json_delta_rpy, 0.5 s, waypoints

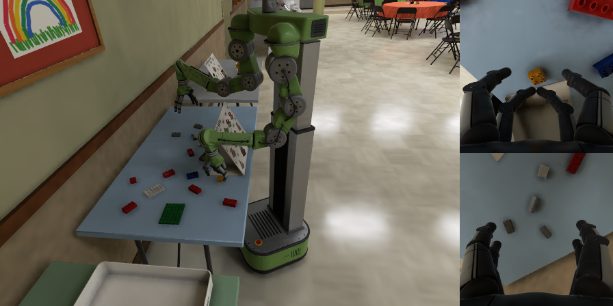R 359 -487 992, 0 0 -100, 90 43 0, 126, tips 18 -74 147, 18 74 147, -18 74 147, -18 -74 147. L 347 59 819, -15 -13 -98, 64 -77 0, 82, tips 18 49 146, 18 -49 147, -18 -8 147, -18 8 147. Base. Camera 649 1161 1680, -27 -80 -54, -93 36 -6

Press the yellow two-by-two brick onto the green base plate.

{"right": {"position": {"x": -0.8, "y": -0.1, "z": 0.2}, "rotation": {"roll": 0.0, "pitch": 0.3, "yaw": 0.5}}, "left": {"position": {"x": -2.3, "y": -3.2, "z": -14.8}, "rotation": {"roll": -0.1, "pitch": 0.0, "yaw": 0.0}, "thumb": {"thumb_x": 0.0, "thumb_y": 0.3, "thumb_z": 0.0}, "index": {"index_x": 0.0, "index_y": -0.1, "index_z": -0.1}, "middle": {"middle_x": 0.0, "middle_y": -0.2, "middle_z": 0.1}, "ring": {"ring_x": 0.0, "ring_y": -0.5, "ring_z": 0.0}}, "base": {"forward": 0.5, "left": -0.3, "turn_left": 0.0}}
